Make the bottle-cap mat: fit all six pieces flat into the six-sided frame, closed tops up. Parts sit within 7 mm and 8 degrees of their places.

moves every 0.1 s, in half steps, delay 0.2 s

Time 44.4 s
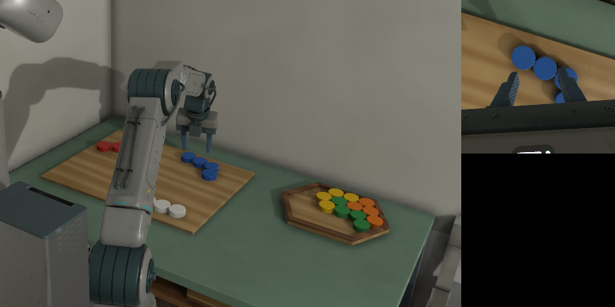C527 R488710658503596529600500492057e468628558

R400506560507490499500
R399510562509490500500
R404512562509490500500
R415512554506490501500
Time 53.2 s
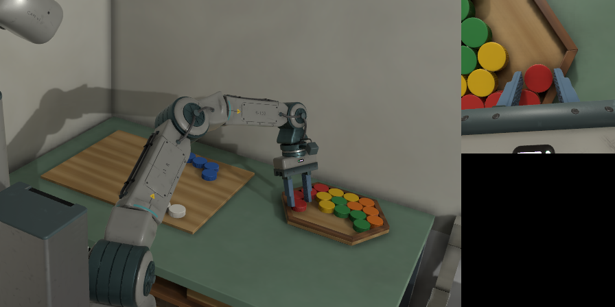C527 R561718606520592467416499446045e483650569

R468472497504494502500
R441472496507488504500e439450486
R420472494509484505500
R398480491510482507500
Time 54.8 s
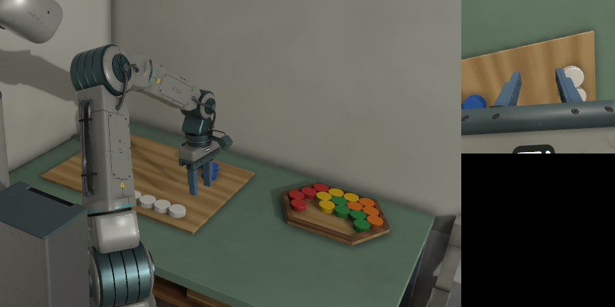C527 R493710599509599494446500416050e444612538

R418516493503486511500e484490478
R444518495502490508500e488496489
R466516496502494505500e491500495
R486510497
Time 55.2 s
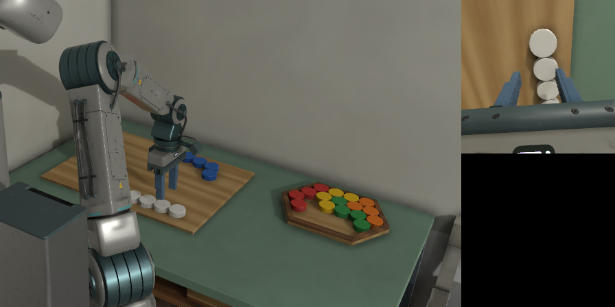C527 R472713597502600499457500410050e441608530

hold
R500500500
hold
hold
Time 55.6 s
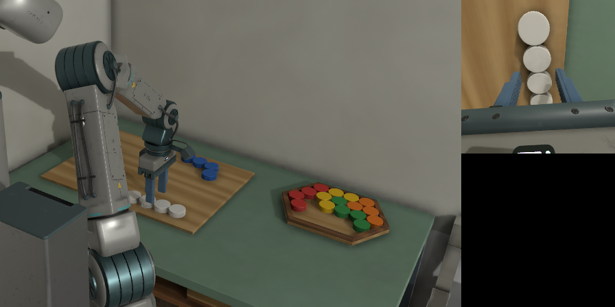C527 R468716596499600499460499408050e440608530

R499504502
R499508502500498500500
R497512501
R497512501
R498512499
R500512500
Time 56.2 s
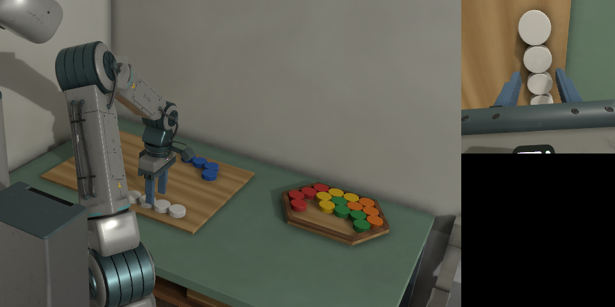C527 R468717597499600499460499408050e439609530

R500512500
R500512500
hold
hold
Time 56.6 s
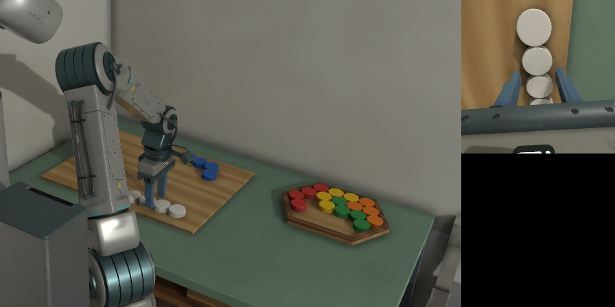C527 R467719597499600499461499408050e439610532

R500500500500500500479
hold
hold
hold
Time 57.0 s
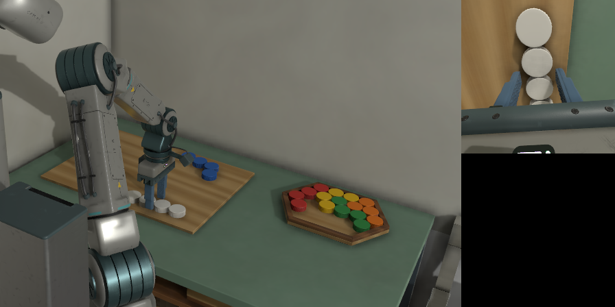C527 R467720597499600499461499408048e439610532

hold
R500500500500500500494
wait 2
R500478500
R503460499
R517456498
R533468497500500500500
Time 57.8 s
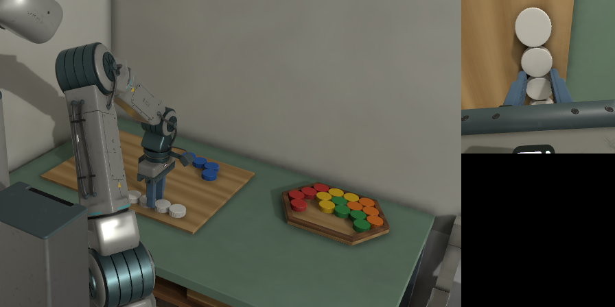C527 R467719597499600499461499408033e439609532

R561474496
R585476493500502500500
R607482491
R614488490500502500500
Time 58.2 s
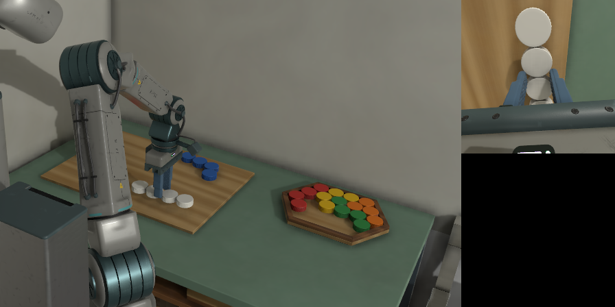C527 R473712596499600500461499408033e443607529

R618494490
R618498490501502498500
R618500490
R618498490500502500500
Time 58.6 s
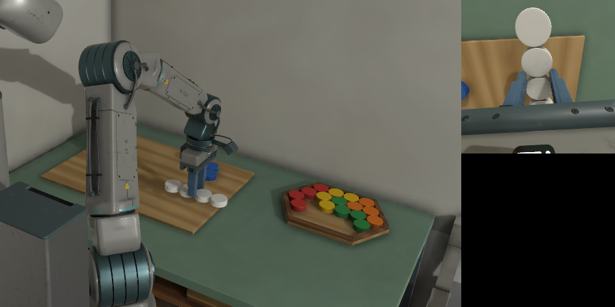C527 R496709594499600500459499409033e452607533

R620498491500504500500e552524539
R620498491e555528538
R618498490e561530535
R619498488501502498500e567532531
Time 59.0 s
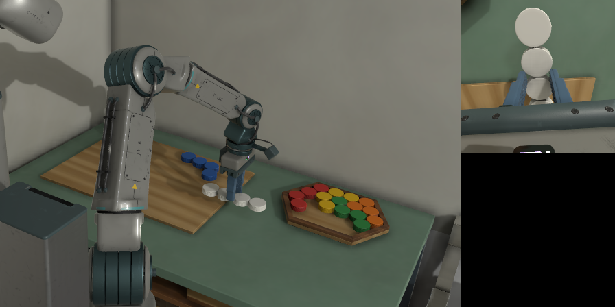C527 R520709593499600500458499409033e462611540

R619500488e572536531
R618504490
R618510490500502500500
R616512491
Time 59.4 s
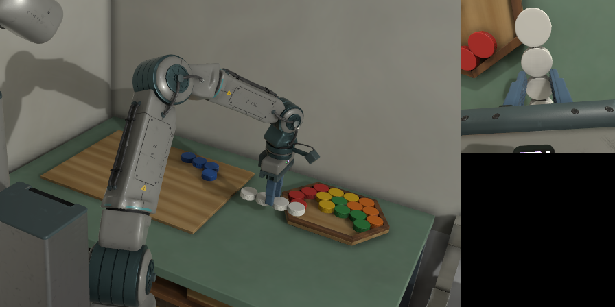C527 R544708590499600500456499410033e476618547

R602514491
R583514492501502498500
R557514494
R535512498
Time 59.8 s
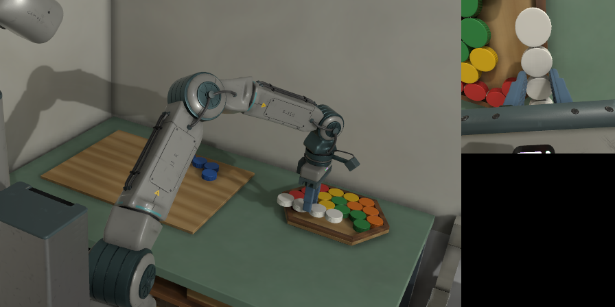C527 R567711589499600499456499410033e492628551

R516508499
hold
hold
hold
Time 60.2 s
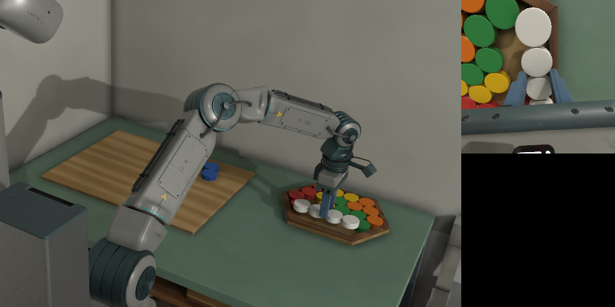C527 R576713588500600499455499411033e499633552

R500502500
R500506500
R500508500
R500508500
R500510500
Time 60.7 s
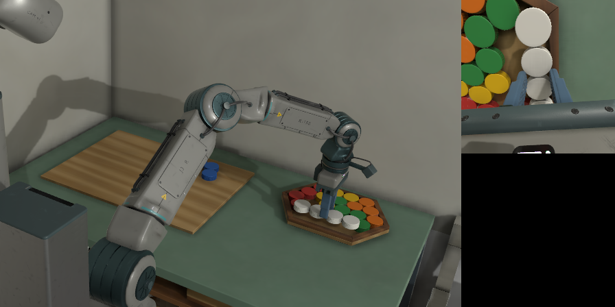C527 R576714588500600500455500411033e499633552

R500512500
R500512500
R500510500
R500510500
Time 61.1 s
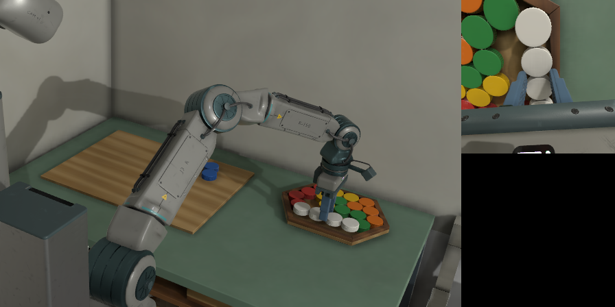C527 R576715588500600500455499411033e500634552

R500510500
R500510500
R500510500
R500508500
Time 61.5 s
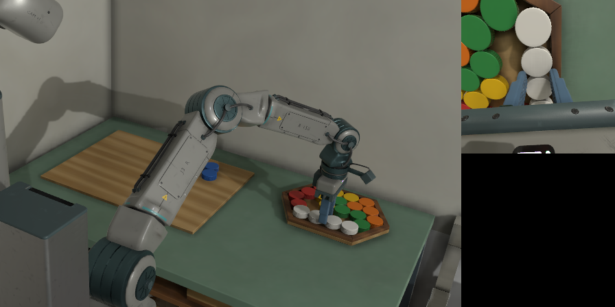C527 R576718588500600499455499411033e500634553

hold
hold
R500500500
hold
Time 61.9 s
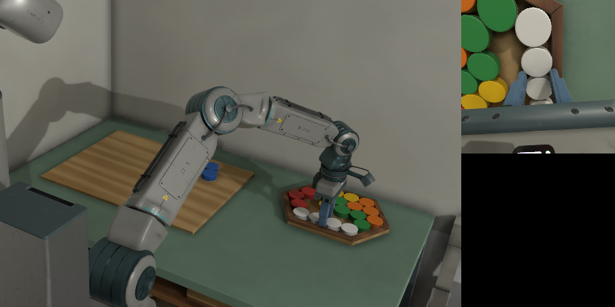C527 R576719588500600500455499411033e500635553

R500500500502500501510
R500500500502500501505
R501500498500500500500
hold
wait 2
